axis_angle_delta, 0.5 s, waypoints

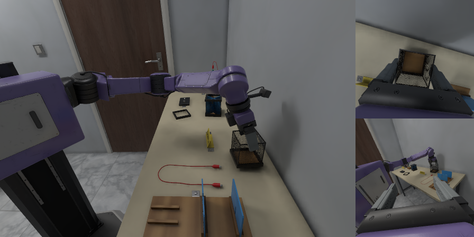R 352 -173 301, 2 100 -7, 100 -3 -4, 94. L 604 500 99, 23 21 -95, 65 -76 -1, 80. Base. Camera 749 7 444, -60 65 -47, 76 64 -9

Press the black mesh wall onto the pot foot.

right position: 0.0 0.0 0.0
left position: 0.0 0.0 -0.8; rotation: -0.98 -0.18 0.03 0.7; gripper: 7.0
base: 0.0 0.0 0.0
